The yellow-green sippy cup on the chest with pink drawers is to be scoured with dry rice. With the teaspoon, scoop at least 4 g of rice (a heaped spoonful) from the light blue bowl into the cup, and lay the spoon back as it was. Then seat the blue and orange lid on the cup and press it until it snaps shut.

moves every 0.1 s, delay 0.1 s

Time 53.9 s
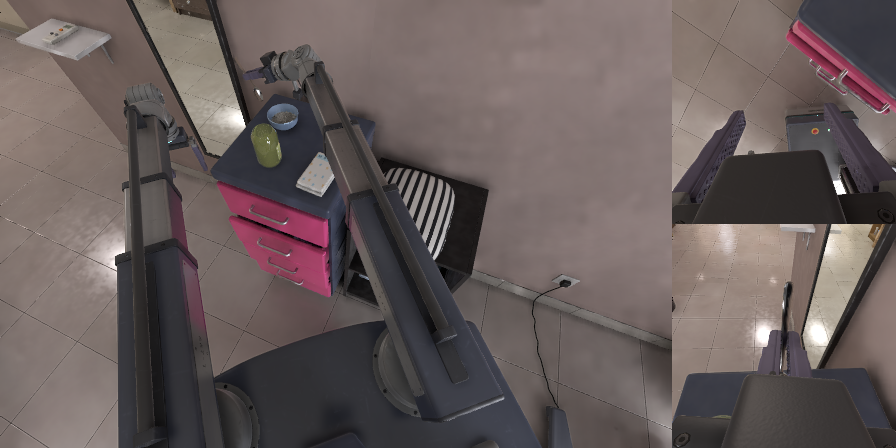C558 R437637470424545547553500585006e491609417 L395672404500600500596500529080e404609381

R505516534495516493500
R507515533494516493500
R507514530494516494500
R507514527494516494500
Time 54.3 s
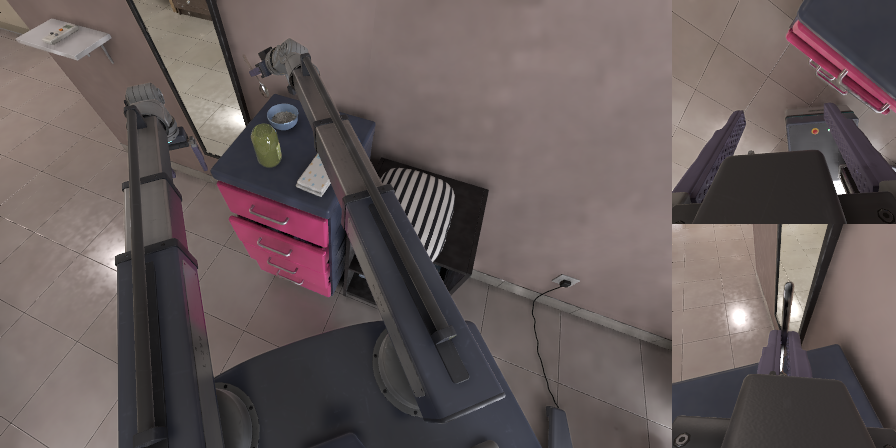C558 R439644485441556558570500571006e484609425 L395672404500600500596500529080e404609381

R508514524493516494500
R509514523493516494500
R508513521492516495500
R507513518492516496500
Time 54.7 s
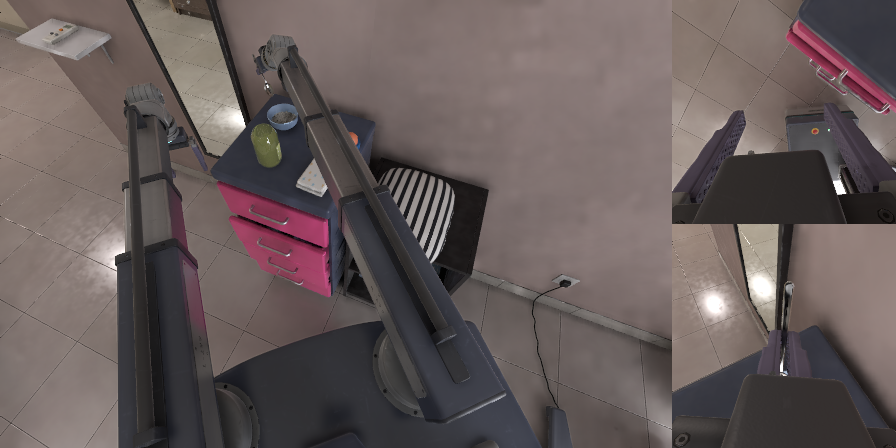C558 R442650496459565564584500554006e476609432 L395672404500600500596500529080e404609381

R507511514492515496500
R506510512493514497500
R505507508494511498500
R503504505496507498500
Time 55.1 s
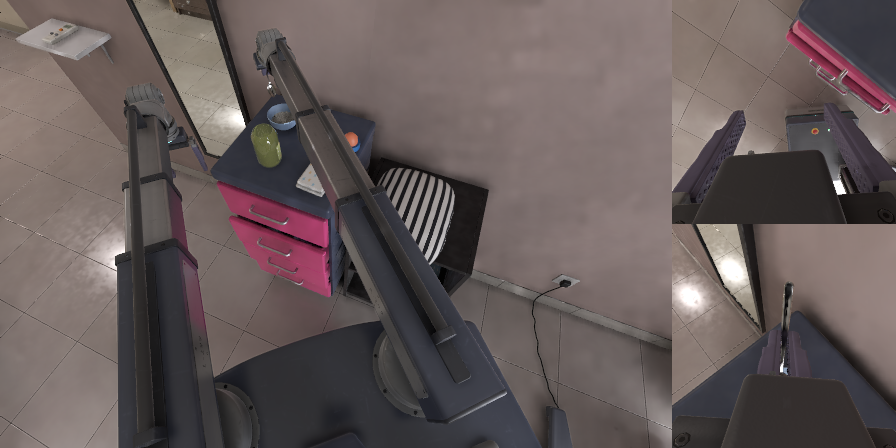C558 R444655502476574563594500535006e468609440 L395672404500600500596500529080e404609380

R502501501498503499500
hold
hold
hold
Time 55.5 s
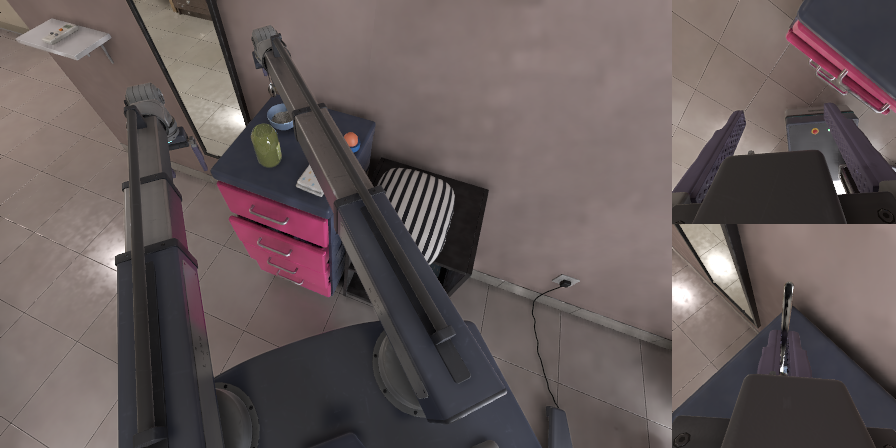C558 R445657504481577562596500529006e466609442 L395672404500600500596500529080e404609380

hold
hold
R500498499
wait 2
R500500499 L501500499
R500506499e499507500 L501506499e500507500
R500514499e499516500 L501514499e500516500
R501522499e499521501 L500523499e500521500
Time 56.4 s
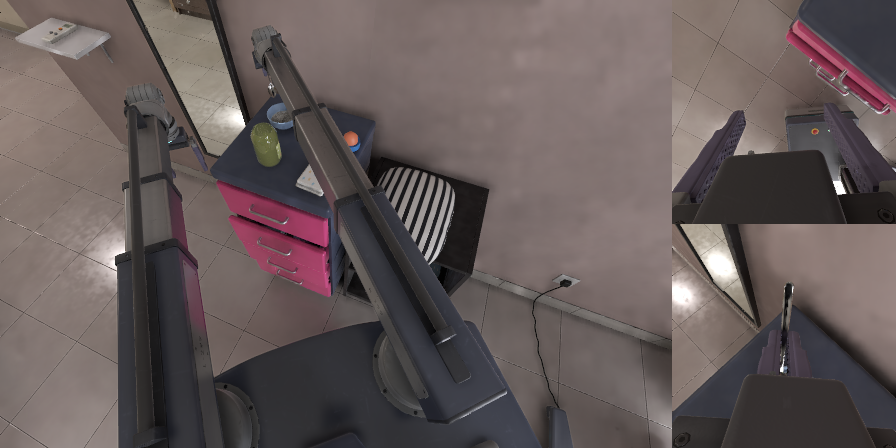C558 R445657504481577561596500529006e466608442 L395671404500600500596500529080e404608381

R501528499e499524503 L500529500e500524500
R501529499e498524504 L500530499e500524500
R500527499e499524502 L500529499e500524500
R500525499e499524501 L500529499e500524500
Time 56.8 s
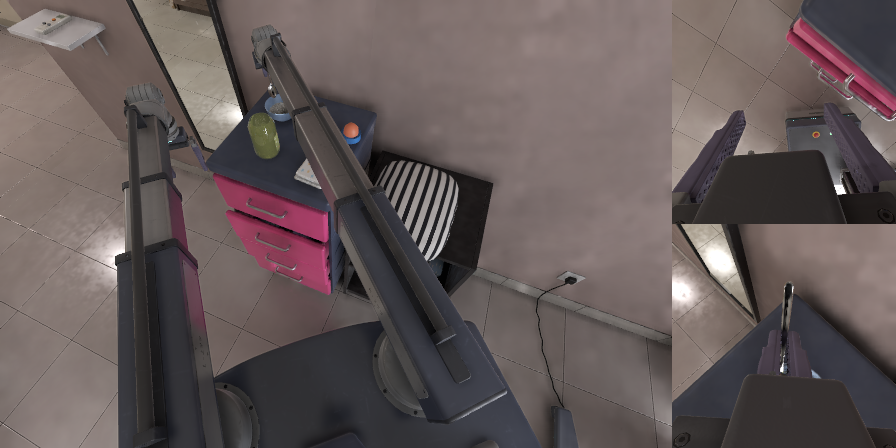C558 R445658504482578560596500529006e466607443 L395672404500600500596500529080e404607381

R500525499e499524500 L501529499e500524500
R501524499e500523499 L501527499e500523500
R501519499e501523497 L501522499e500523500
R501510499e501515497 L500513499e500515500
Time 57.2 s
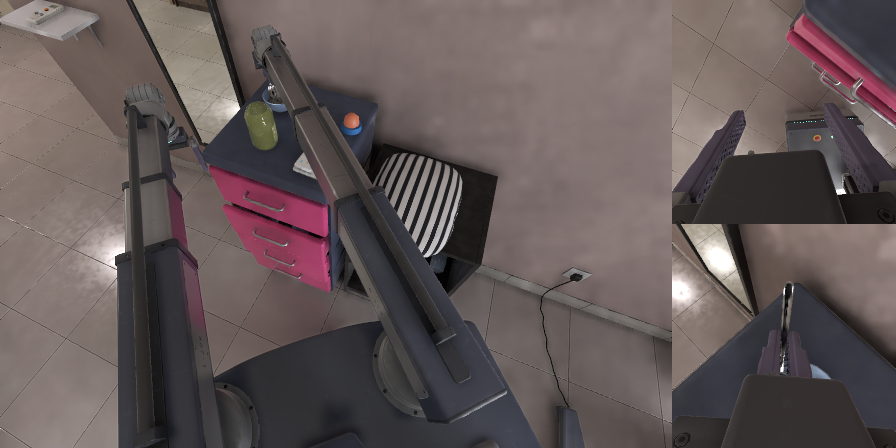C558 R445658504481577560596500529006e466607443 L395672404500600500596500529080e404607380

hold
hold
hold
hold
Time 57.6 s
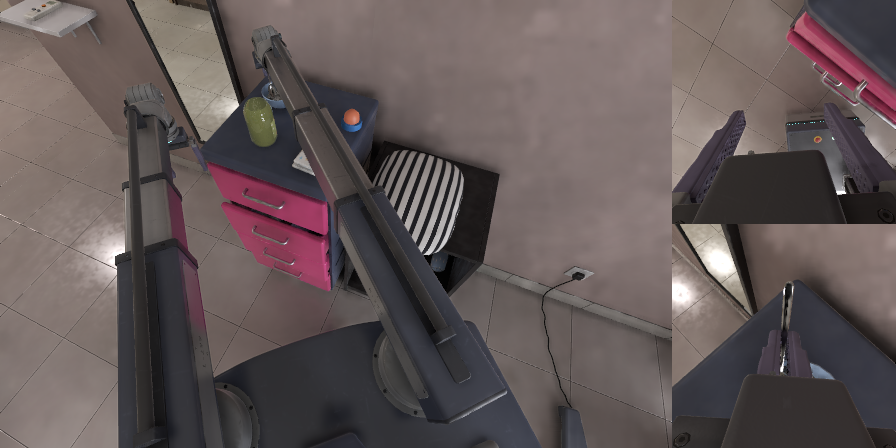C558 R445657504481577561596500529006e466609442 L395672404500600500596500529080e404609381

hold
hold
R501500496499500500500
R502502493497501499500
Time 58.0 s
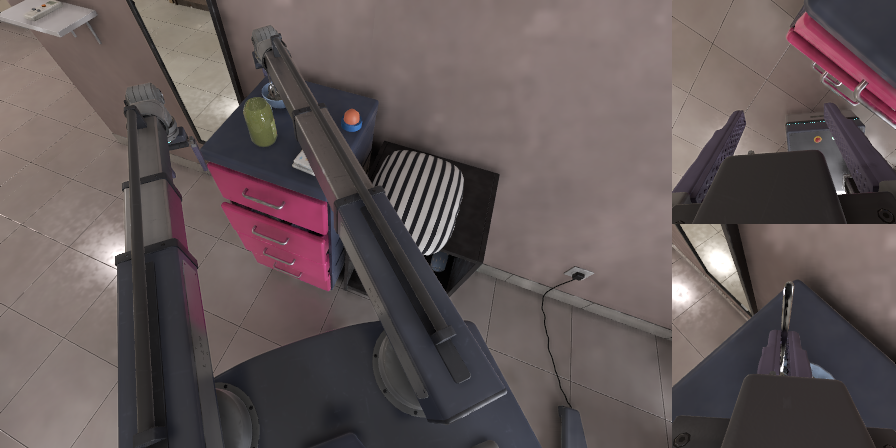C558 R445657504481577561596500529006e466609442 L395672404500600500596500529080e404609381

R502504491496501499500
R502504491496500499500
R503503490497499500500
R504500489498498502500
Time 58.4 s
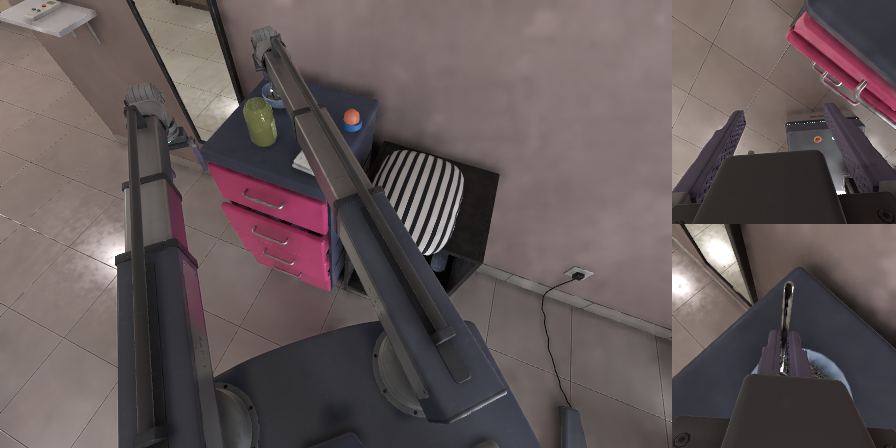C558 R446659501482580557596500529006e466609441 L395672404500600500596500529080e404609380

R504500489497496505500
R503500489495493508500
R503501491493492509500
R502501492492492509500
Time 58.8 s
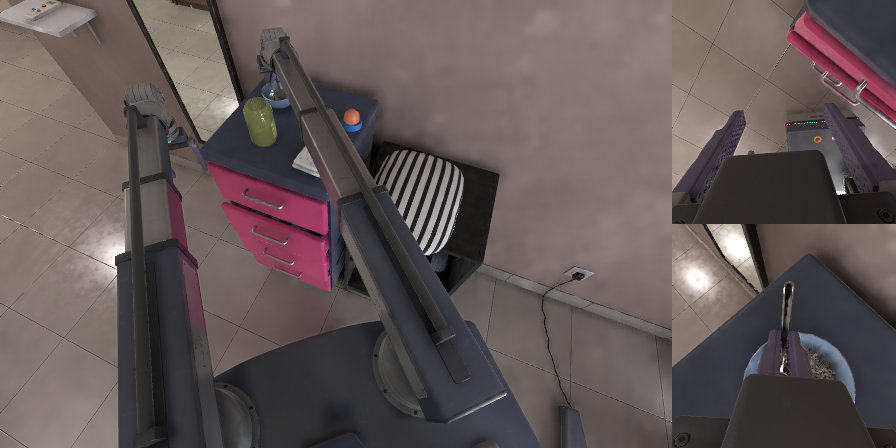C558 R447660497472581552593509535006e471609440 L395672404500600500596500529080e404609381

R501501493492493508500
R502499493492494508500
R502498492494495507500
R503496493497496505500
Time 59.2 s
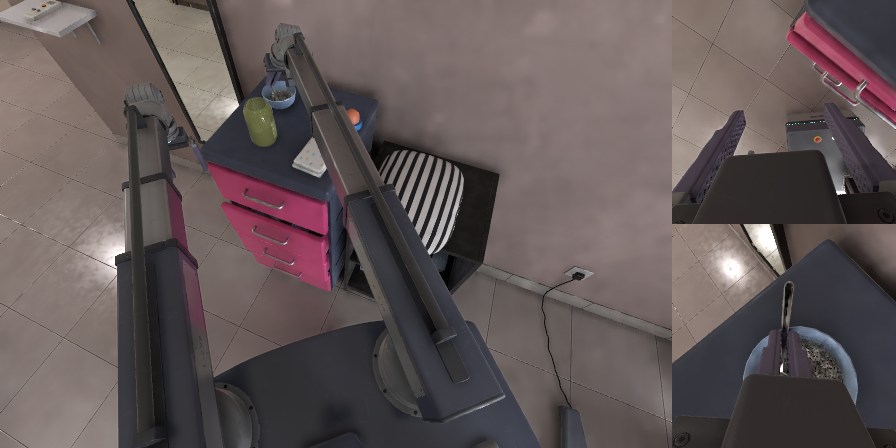C558 R447660494459582539588524542006e480609445 L395672404500600500596500529080e404609380

R502495494499498504500
R501495496
R500497499501500501500
R499498503
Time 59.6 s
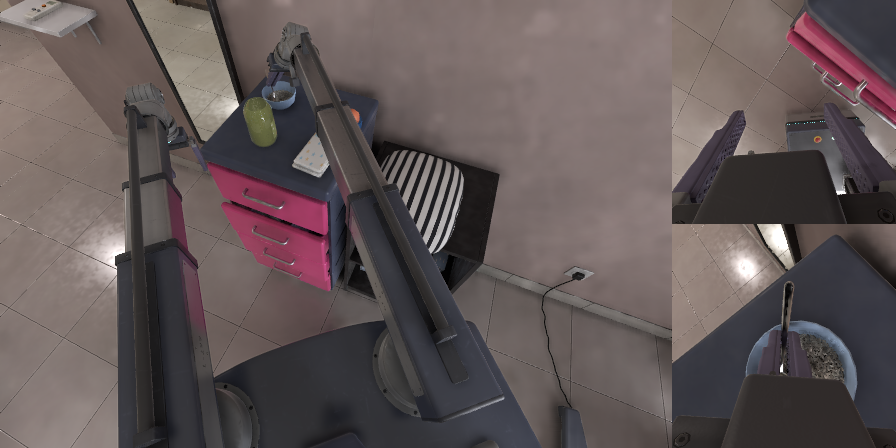C558 R448659492454581537585529543006e484609445 L395672404500600500596500529080e404609381

R498499506500500500500
R497500508499500499500
R498500506500501498500
R499498504502502498500
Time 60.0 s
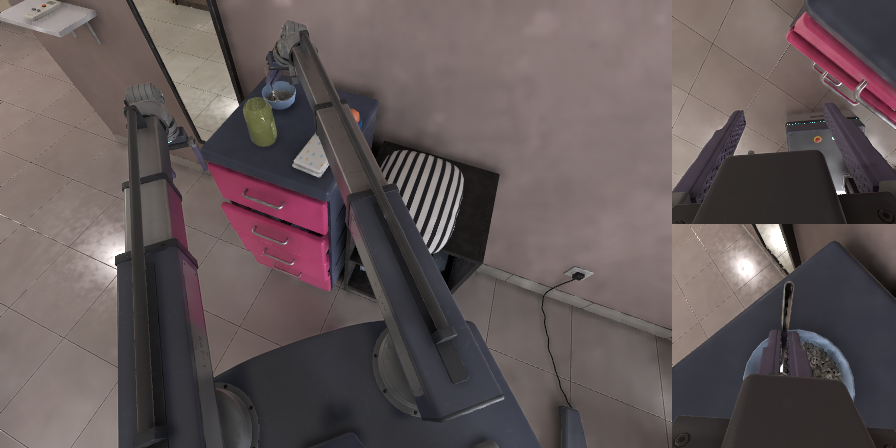C558 R447660495454581537585528543006e483609447 L395672404500600500596500529080e404609380

R500497501503501499500
hold
hold
hold
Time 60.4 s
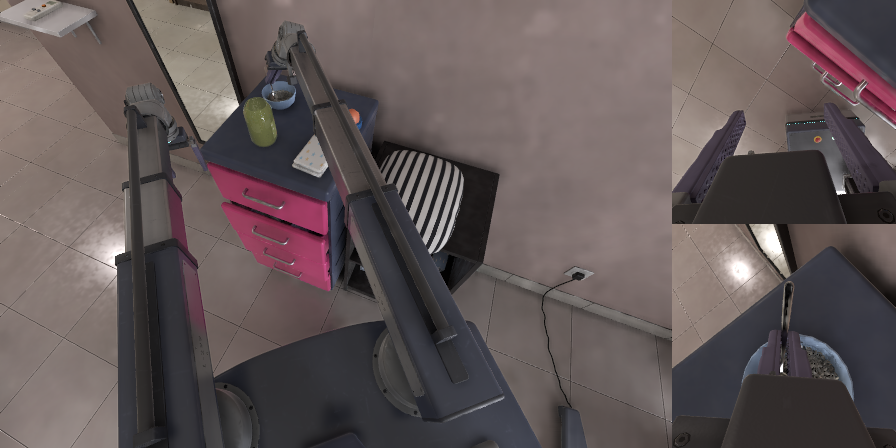C558 R447660496456581539586526543006e482609447 L395672404500600500596500529080e404609381

hold
hold
R500497499 L501497499
R500493499e499494500 L501493499e500494500
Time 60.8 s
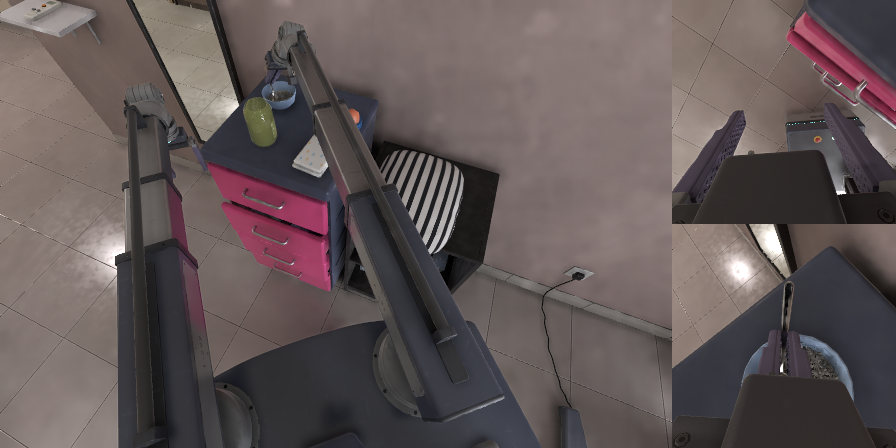C558 R447660496456581539586526543006e482609447 L395672404500600500596500529080e404609380

R500486499e499488500 L500486499e500488500
R501479499e500481500 L500479499e500481500
R501472499e501477499 L500472499e500477500
R501467499e503476497 L501467499e500476500
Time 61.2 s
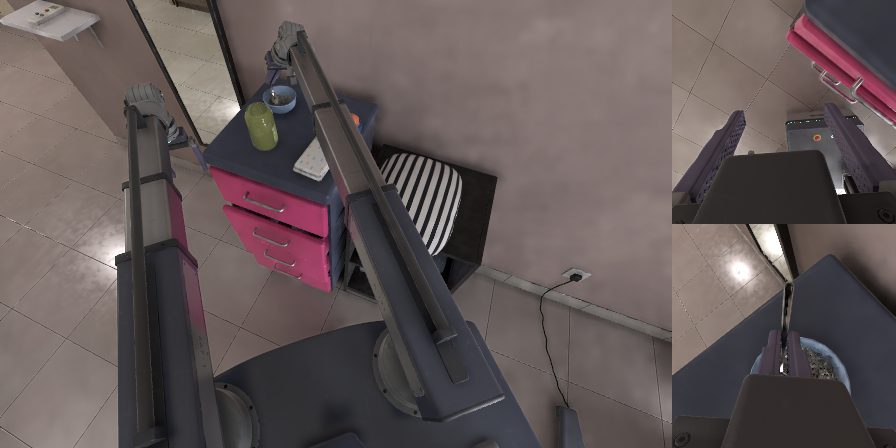C558 R447660496456581539586526543006e481610447 L395672404500600500596500529080e404610380

R500468499e502476498 L501468499e500476500
R500471499e500477500 L500469499e500477500
R500472499e499477500 L500469500e500477500
R500471499e500476500 L500468500e500476500
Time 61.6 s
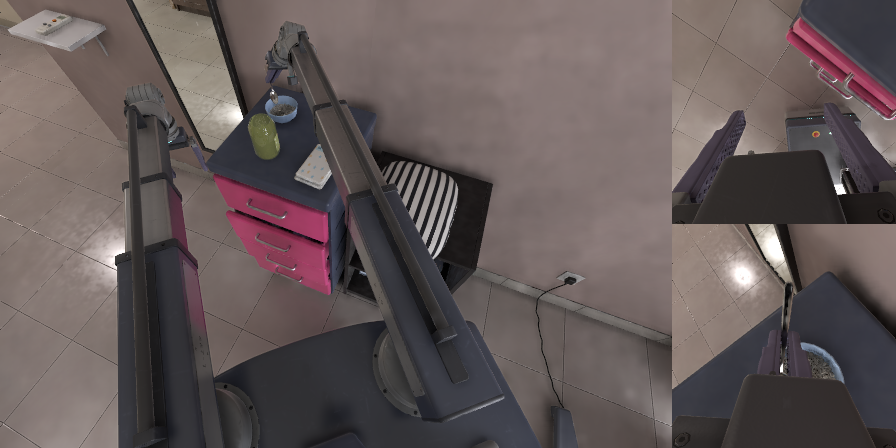C558 R447659496455580540586527543006e482610447 L395672404500600500596500529080e404610380

R500471499e500477499 L501468499e500477500
R500471499e500476500 L501468498e500476499
R500472499e500476500 L500469499e500476500
R501471499e500477499 L500468499e500477500
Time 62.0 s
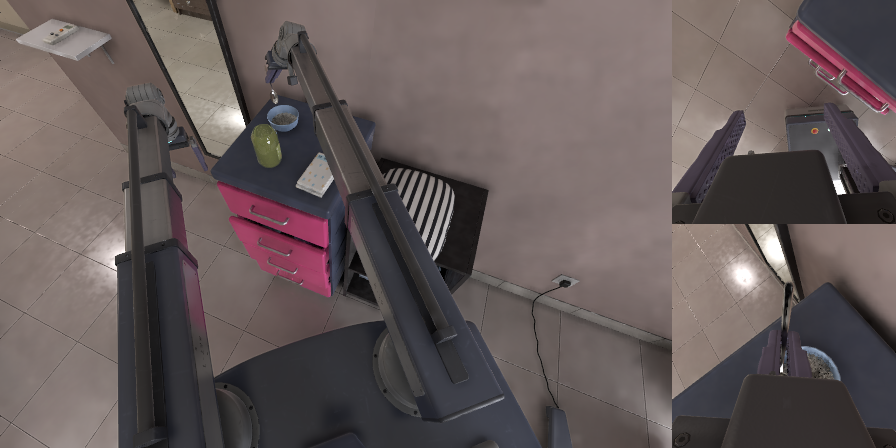C558 R447659496455580540586527543006e482610447 L395672404500600500596500529080e404610380

R501474499e499477500 L500471499e500477500
R501478499e497477502 L500475499e500477500
R500486499e497485502 L500484499e500485500
R500494499
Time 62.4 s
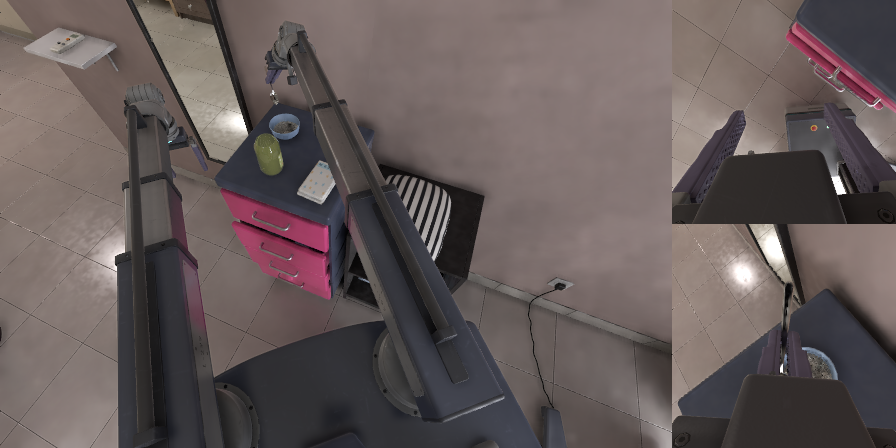C558 R447659496456581540586526543006e482609447 L395672404500600500596500529080e404609381

R500499499500500500500
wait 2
L501498499
R501499499
R501502500497500499500
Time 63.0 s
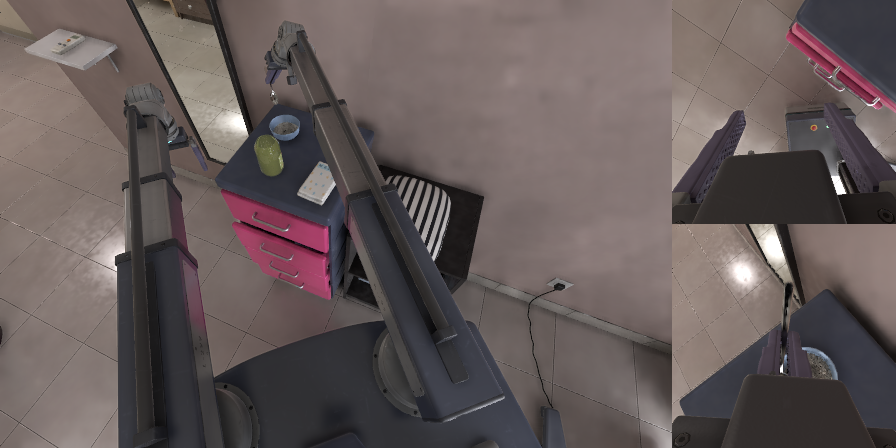C558 R446660496456581539586526543006e481609447 L395672404500600500596500529080e404609381

R500506500493500498500
R499508497492501496500
R498508491493501495500
R497508480493502493500
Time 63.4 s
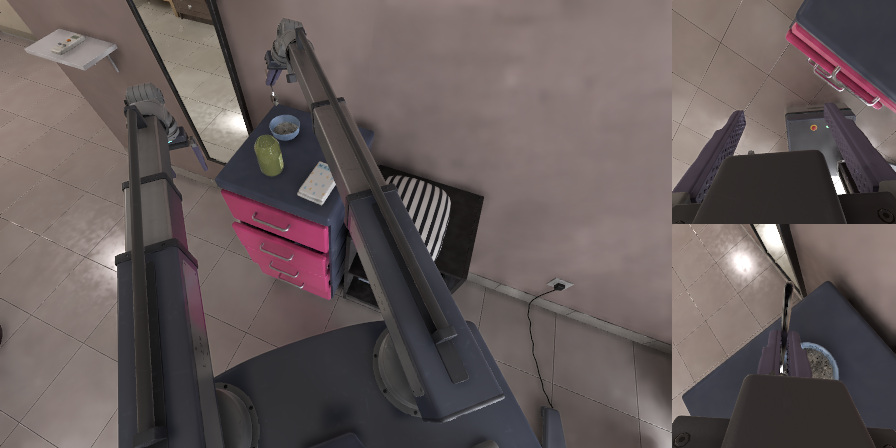C558 R446662496459585533587527541006e480609451 L395672404500600500596500529080e404609380

R497508471494503492500
R495507460497504491500
R494505452500504490500
R495503449502504490500
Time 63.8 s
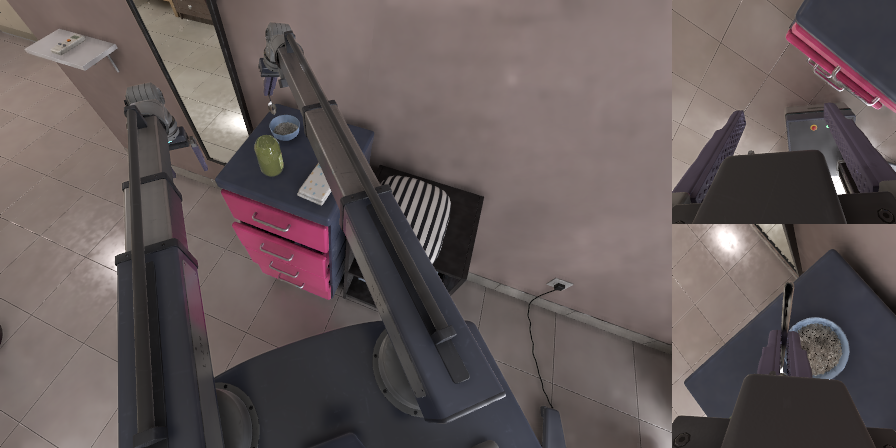C558 R445666485469591528591520535006e472609444 L395672404500600500596500529080e404609380

R495501449503503490500
R495500454503503491500
R496500462502503492500
R497500473501503494500
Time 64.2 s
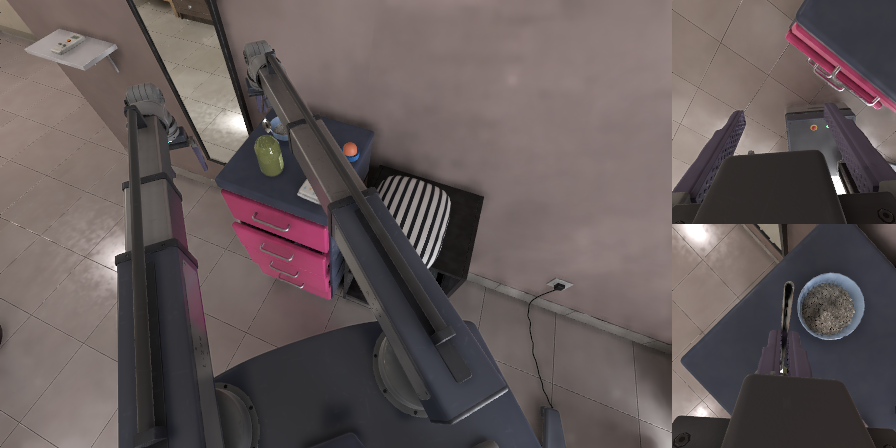C558 R442667466483593532595506531006e463609423 L395671404500600500596500529080e404609381

R498499481502502497500
R500495489505501500500
R501490494509500502500
R501485496514500504500
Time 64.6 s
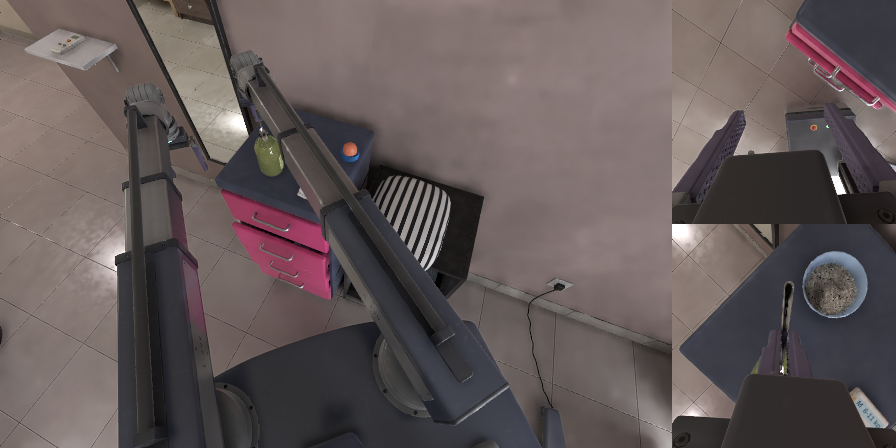C558 R441667457489593536596500529006e460609412 L395672404500600500596500529080e404609381

R501481496516500505500
R502479496516500505500
R502481496514500505500
R501487497509499503500
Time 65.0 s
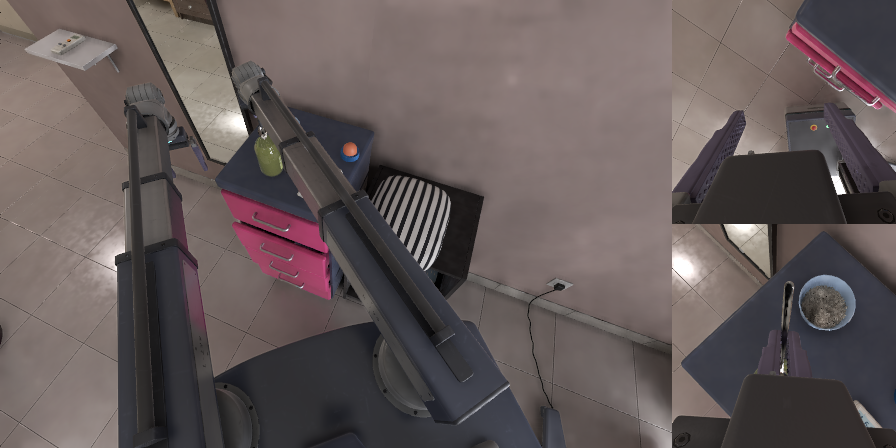C558 R441661456484583554596500528006e463609400 L395671404500600500596500529080e404609381

hold
hold
hold
R501499499
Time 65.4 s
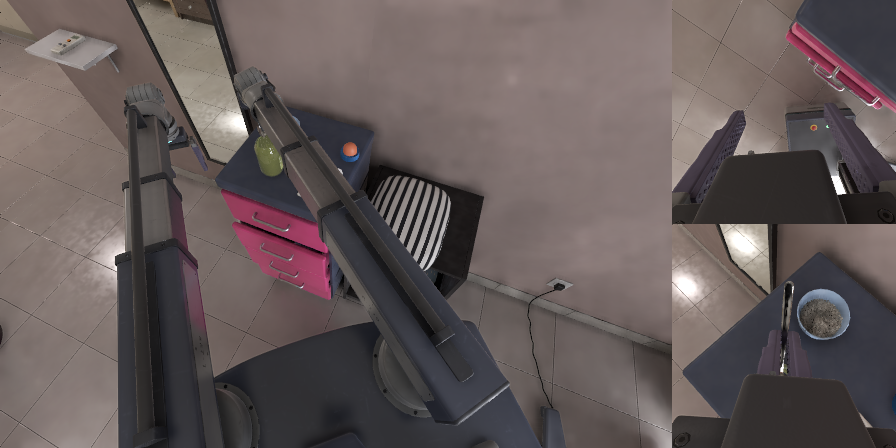C558 R441658455482578560596500529006e465609396 L395671404500600500596500529080e404609381

hold
hold
R501499500
hold
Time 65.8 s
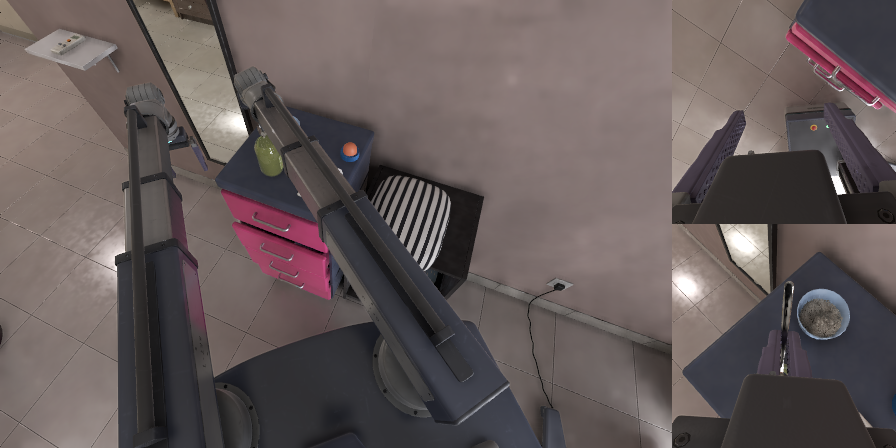C558 R442658455482578560596500529006e465609396 L395671404500600500596500529080e404609381

R501499499
hold
R501499499
hold
R501501499 L500501499
R501507499e500508500 L500507499e500508500
R501515499e499517500 L500516499e500517500
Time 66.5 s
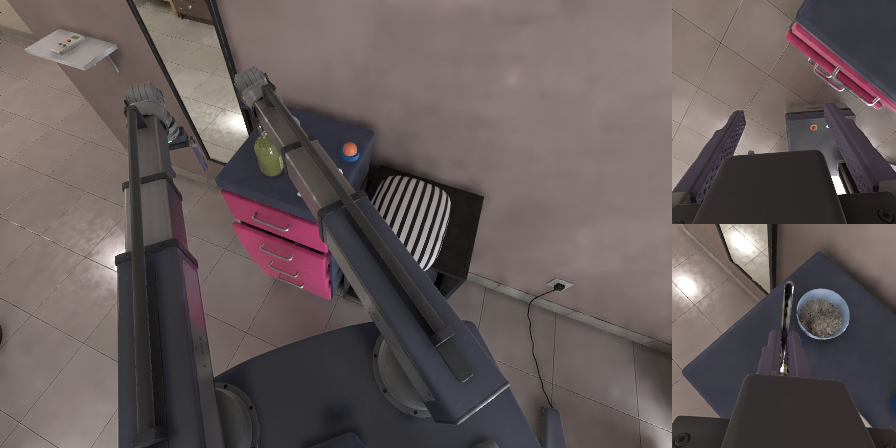C558 R442658455482578560596500529006e465609396 L395671404500600500596500529080e404609381

R500522500e499522501 L501522500e500522500
R500524500e499524501 L501524500e500524500
R500520499e499521500 L501520499e500521500
R501512499e500513500 L500512499e500513500
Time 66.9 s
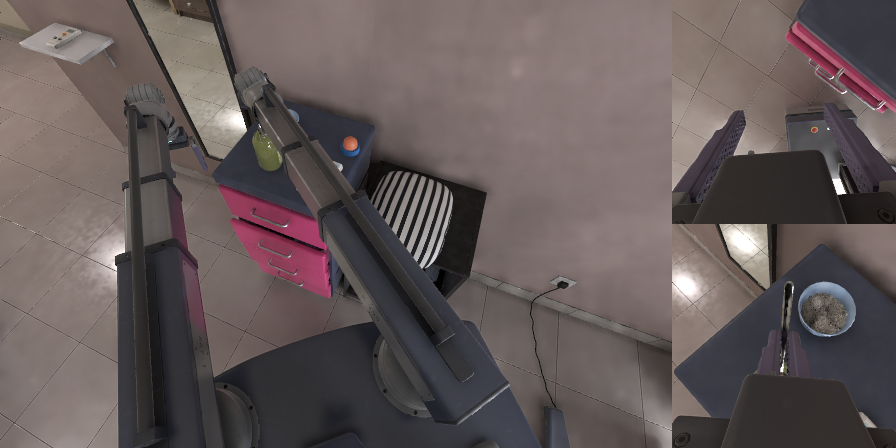C558 R442658456482578560596500529006e465609396 L395672404500600500596500529080e404609381

hold
hold
hold
R500493499503500501500
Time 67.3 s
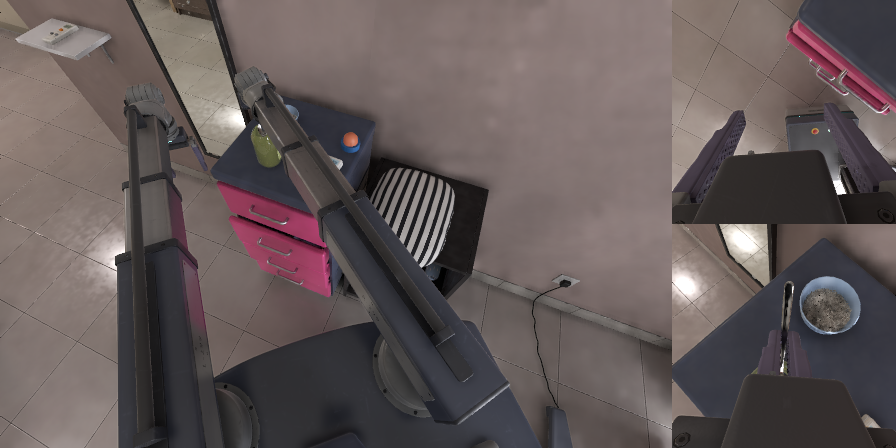C558 R442658456482578560596500529006e466609396 L395671404500600500596500529080e404609381

R500487498508500502500
R501481497511500504500
R501477497513500505500
R501474497515500505500
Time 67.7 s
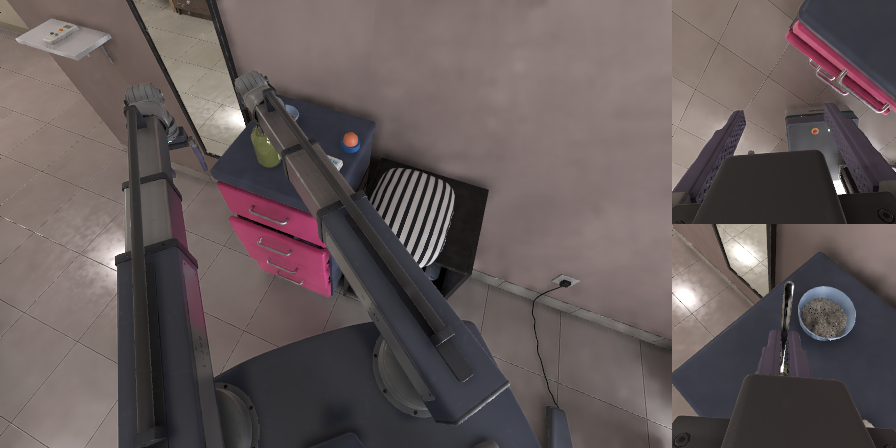C558 R442654455480572567596500529006e467609391 L395672404500600500596500529080e404609381

R501471496516500505500
R502470495516501505500
R503469493516501505500
R503467491516500505500
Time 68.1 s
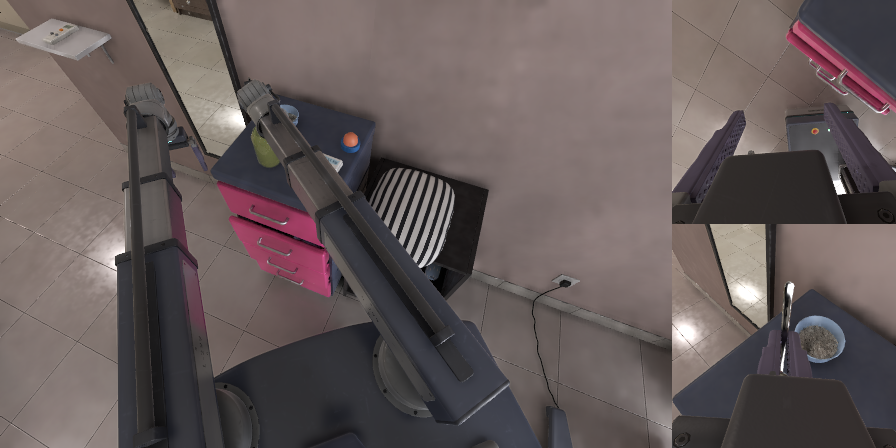C558 R442643454476555580596500529006e470609382 L395671404500600500596500529080e404609381

R503466490516500505500
R503467491515500505500
R503471492513500504500
R502482494508500502500
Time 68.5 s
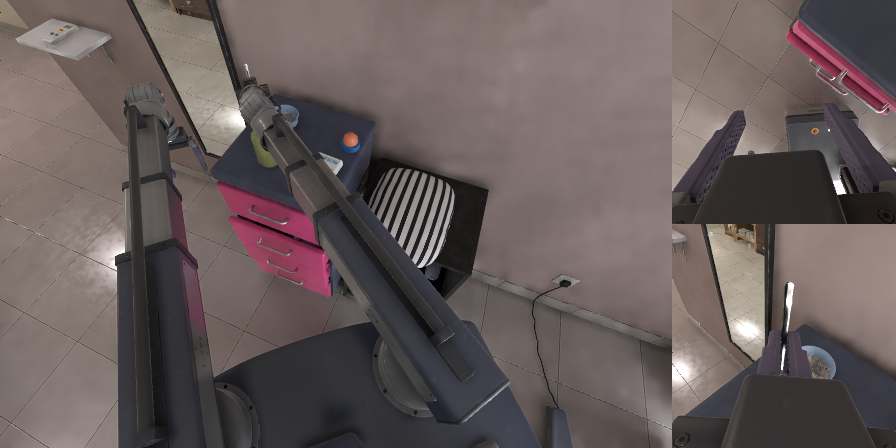C558 R443631450473535590596500529006e473609373 L395671404500600500596500529080e404609381

hold
hold
hold
R501499500
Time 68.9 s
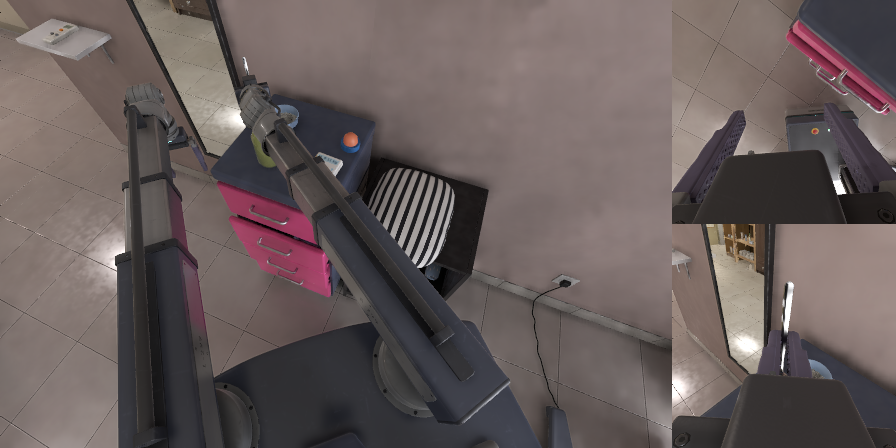C558 R444626449473528592596500529006e474609370 L395671404500600500596500529080e404609381

hold
hold
hold
hold
R500501505499499500500
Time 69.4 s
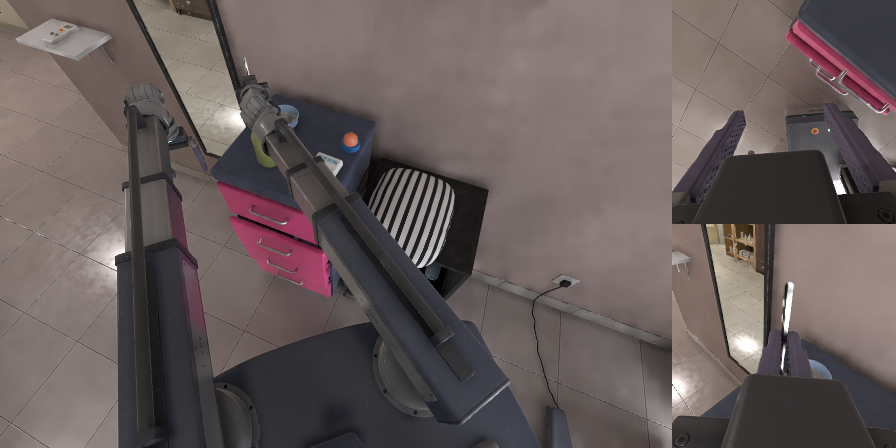C558 R444626449473528592596500529006e474609370 L395671404500600500596500529080e404609381

R500505511497499499500
R499510520495498498500
R499514526493498498500
R499517531491497497500
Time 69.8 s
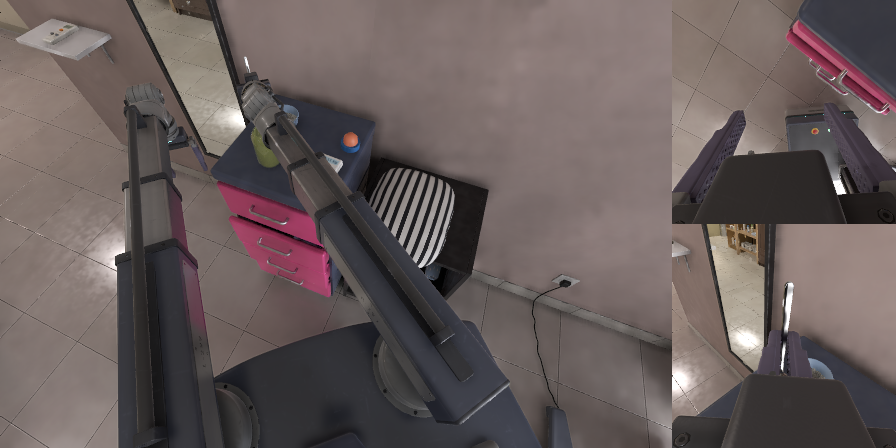C558 R443629455471533590595500531006e474609375 L395671404500600500596500529080e404609381

R499519533490497497500
R500519533490497497500
R500519533490497496500
R501518532491497496500
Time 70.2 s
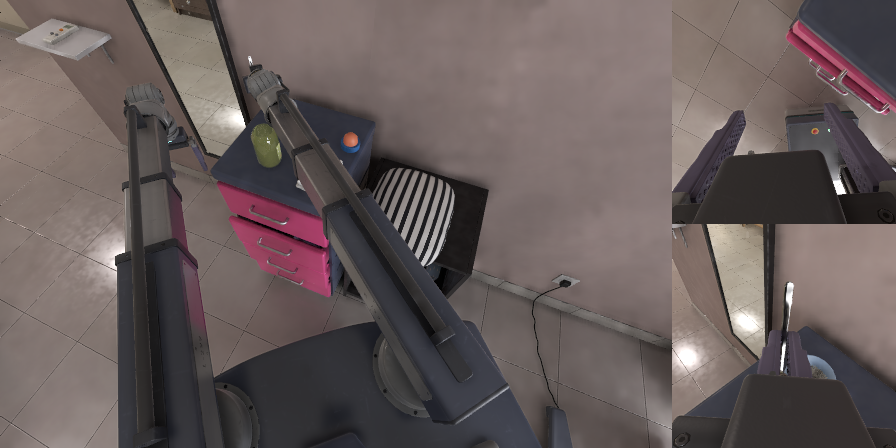C558 R443636467470544585594500534006e473609391 L395671404500600500596500529080e404609381

R501517531491497496500
R501517530491497496500
R502517530490497496500
R503517530490497496500
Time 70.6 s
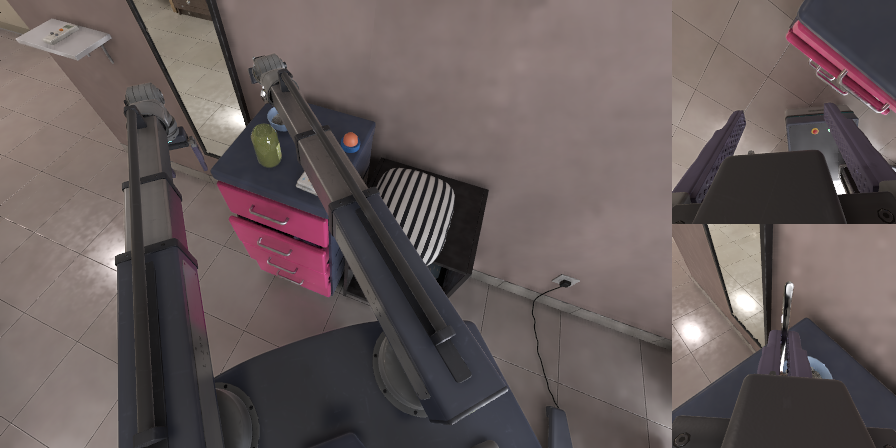C558 R443645482469557576592500538006e473609409 L395672404500600500596500529080e404609381

R503516529491498496500
R504515528491498496500
R504514527491497496500
R504513526492497496500
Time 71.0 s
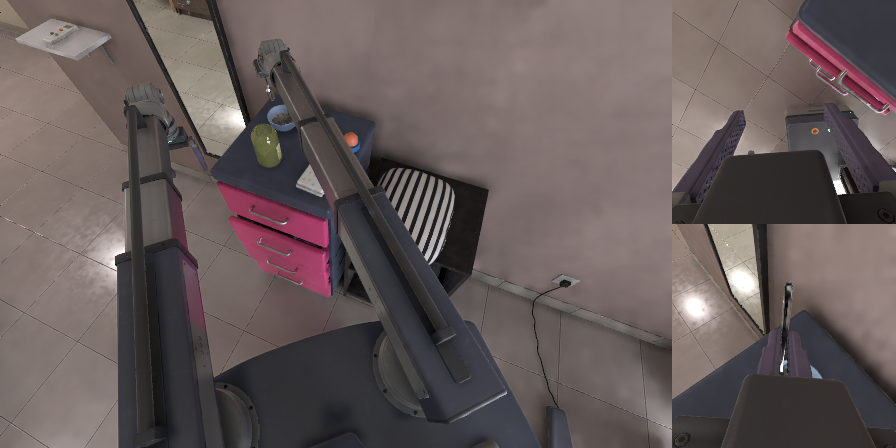C558 R445652494470568566591500542006e473609427 L395672404500600500596500529080e404609381

R504511523492497496500
R504508517494498497500
R503504511496499498500
R502501505
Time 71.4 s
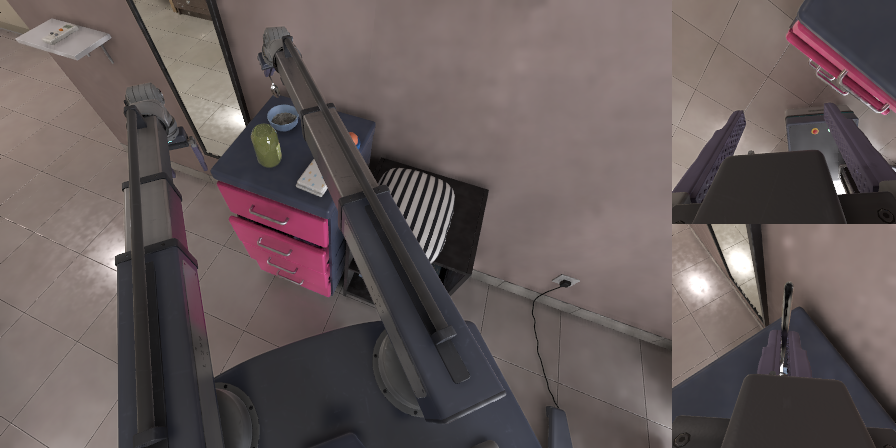C558 R446657503471576558589500545006e473609442 L395672404500600500596500529080e404609380

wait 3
R500498499
hold
R499498498
hold
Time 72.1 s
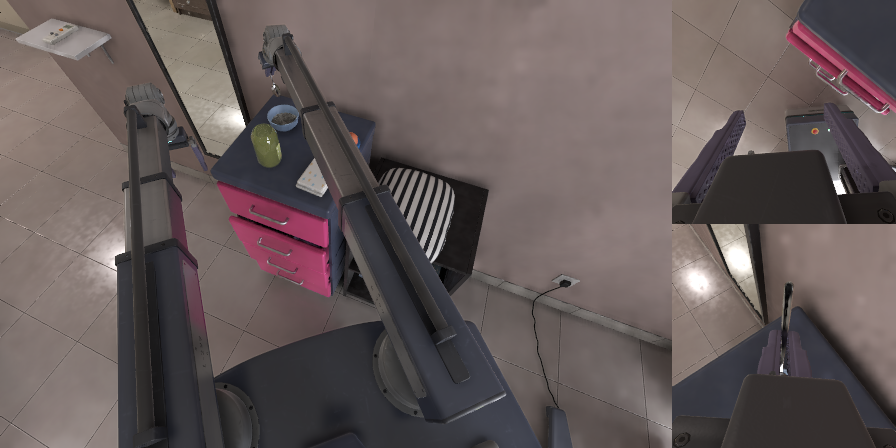C558 R446657504471577557589500545006e473609444 L395672404500600500596500529080e404609381

hold
hold
R500500499 L501500499
R500506499e500508500 L501506499e500508500
R500514499e500516500 L501515499e500516500
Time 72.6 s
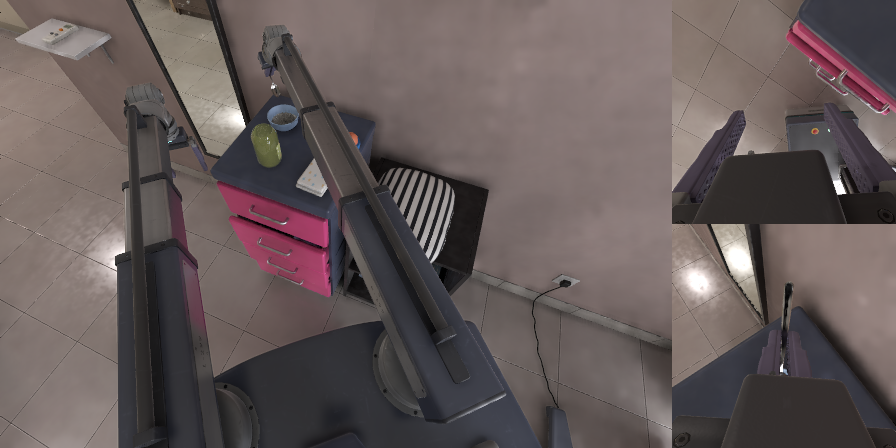C558 R446657503471577557589500545006e472608444 L395672404500600500596500529080e404608381

R501522499e500522501 L500523499e500522500
R501528499e499524503 L500528499e500524500
R501529499e498524504 L500529499e500524500
R500528499e498523503 L501529499e500523500
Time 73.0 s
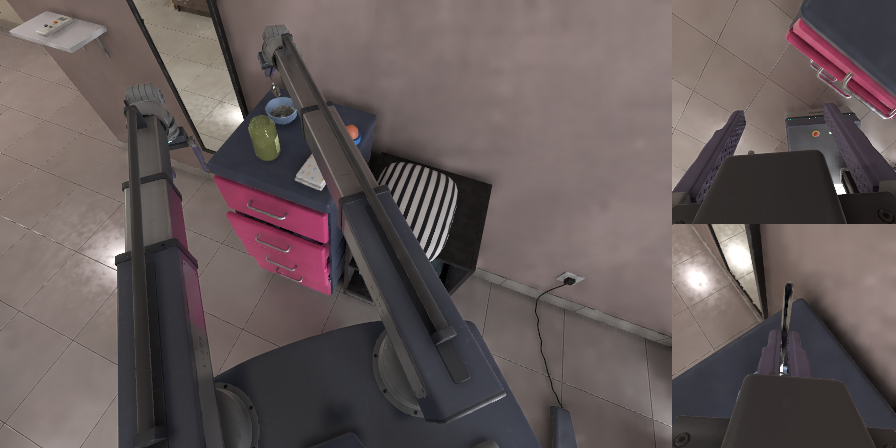C558 R446658503472578556589500545006e472607444 L395672404500600500596500529080e404607381

R500525499e499524501 L501528499e500524500
R500525499e500523501 L500528499e500523500
R501523499e500523500 L500527499e500523500
R501519499e502523497 L500522499e500523500
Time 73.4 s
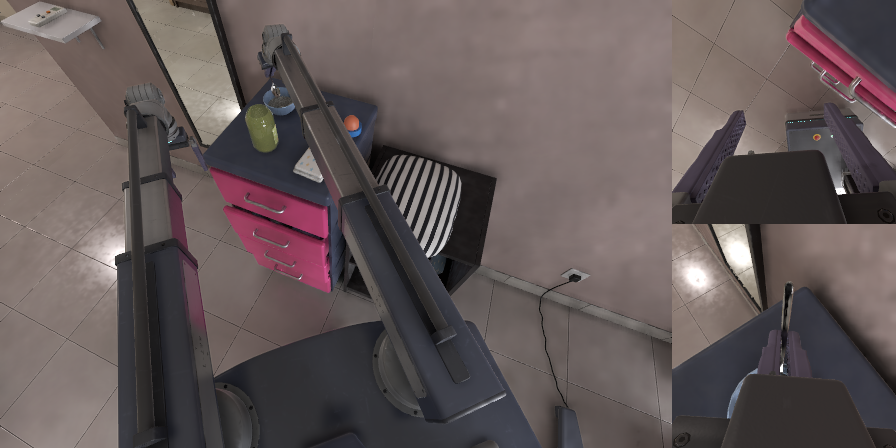C558 R446658503472578556589500545006e472607445 L395672404500600500596500529080e404607381

R501511499e501515498 L501514499e500515500
hold
hold
hold
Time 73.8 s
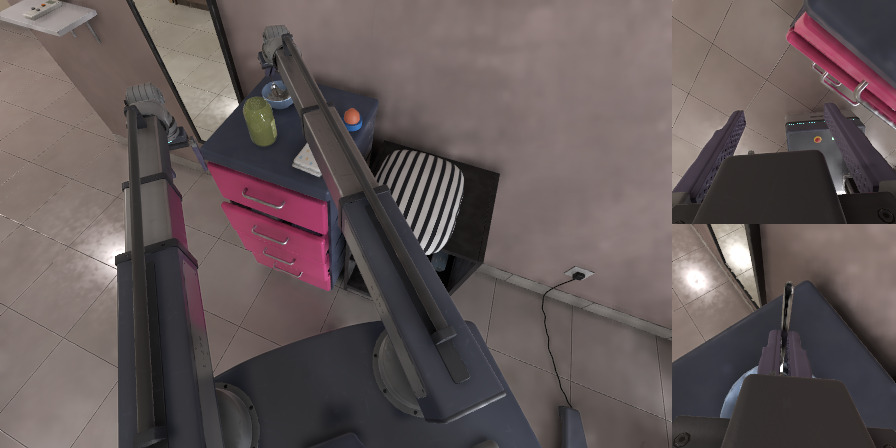C558 R446657503471577557589500545006e473609444 L395672404500600500596500529080e404609380

hold
hold
hold
R501501497498500499500
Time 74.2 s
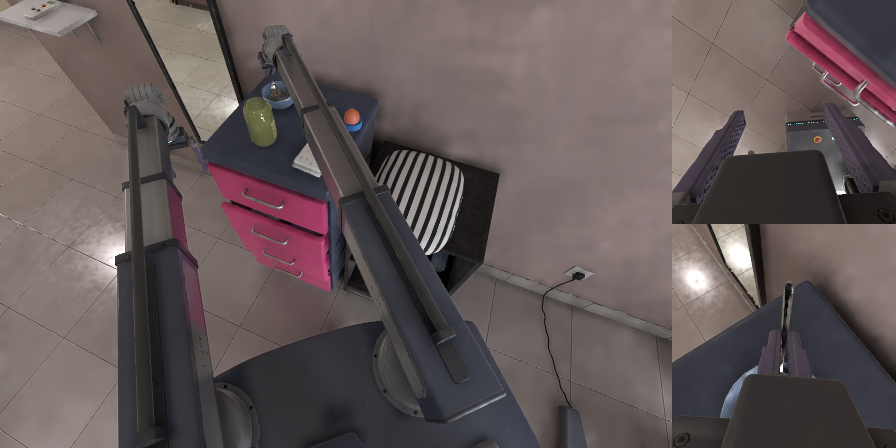C558 R446657503471577557589500545006e473609444 L395672404500600500596500529080e404609380

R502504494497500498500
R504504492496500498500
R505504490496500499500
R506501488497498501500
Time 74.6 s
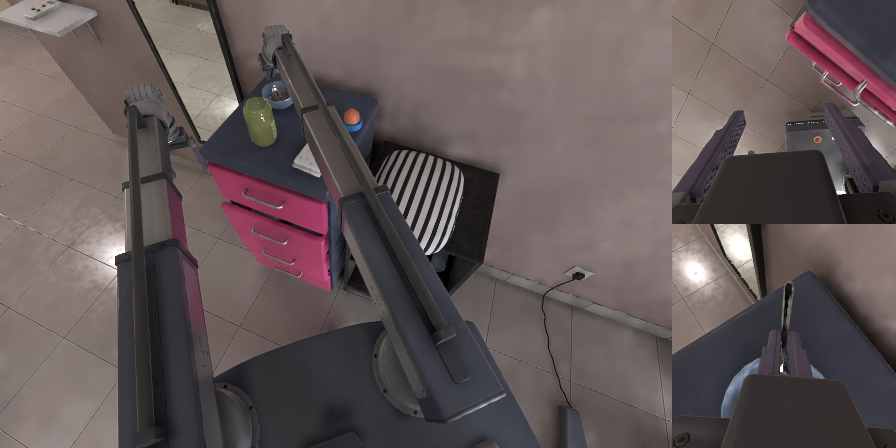C558 R447659501473580554589500545006e472609444 L395672404500600500596500529080e404609380

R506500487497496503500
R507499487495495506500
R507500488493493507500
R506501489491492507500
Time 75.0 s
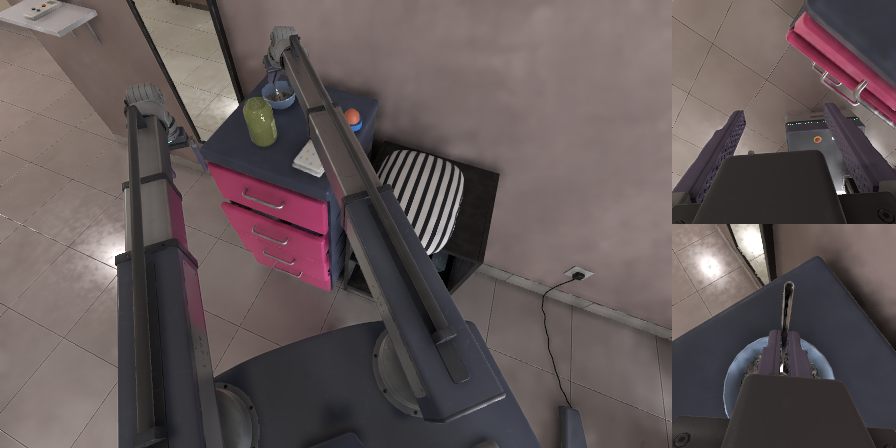C558 R449660497466581548587508549006e477609443 L395672404500600500596500529080e404609381

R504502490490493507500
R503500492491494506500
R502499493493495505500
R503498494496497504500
